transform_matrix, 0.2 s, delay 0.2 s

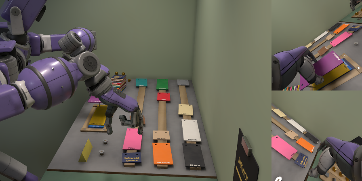R 427 -377 123, 0 0 -100, 98 -21 0, 48, tips 15 4 125, 15 90 126, 6 44 74, -10 40 66. L 393 -8 102, 2 0 -100, -96 28 -2, 35, tips 15 -12 125, 15 -80 125, 6 -45 63, -10 -43 56. Base. Camera 286 -1202 558, 19 92 -35, 98 -21 0
right matrix: 0.211 0.977 0.004 0.427 0.977 -0.211 0.003 -0.377 0.003 0.003 -1.000 0.123; gripper: 0.048; thumb: 0.015 0.004 0.125; index: 0.015 0.090 0.126; middle: 0.006 0.044 0.074; ring: -0.010 0.040 0.066
left matrix: -0.279 -0.960 0.015 0.393 -0.960 0.279 -0.001 -0.008 -0.004 -0.015 -1.000 0.102; gripper: 0.035; thumb: 0.015 -0.012 0.125; index: 0.015 -0.080 0.125; middle: 0.006 -0.045 0.063; ring: -0.010 -0.043 0.056
base: 0.000 0.000 0.000

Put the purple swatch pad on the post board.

right matrix: 0.212 0.977 0.004 0.427 0.977 -0.212 0.002 -0.377 0.003 0.003 -1.000 0.123; gripper: 0.049; index: 0.014 0.091 0.125
left matrix: -0.278 -0.961 0.016 0.392 -0.961 0.278 0.000 -0.006 -0.004 -0.015 -1.000 0.092; gripper: 0.020; thumb: 0.016 -0.027 0.123; index: 0.016 -0.067 0.124
